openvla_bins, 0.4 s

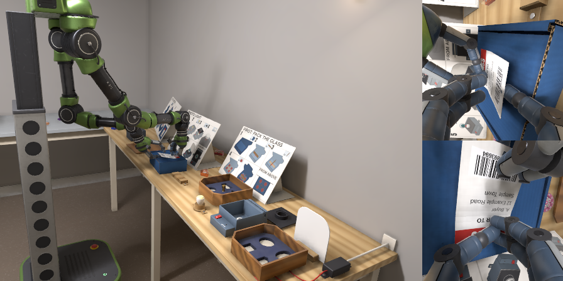R -211 78 1876, -38 69 61, -53 -71 47, 0, tips 0 1 143, 12 5 147, -12 6 146. L -284 68 1833, 74 42 53, -50 86 2, 18, tips 0 19 146, 12 -16 146, -12 -16 147. Base. Camera 714, 6 -95 -29

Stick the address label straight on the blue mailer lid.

128 128 128 128 128 128 0 128 128 128 128 128 128 128 128 128 125 129 127 128 128 128 41 128 127 128 128 128 128 128 128 128 128 128 128
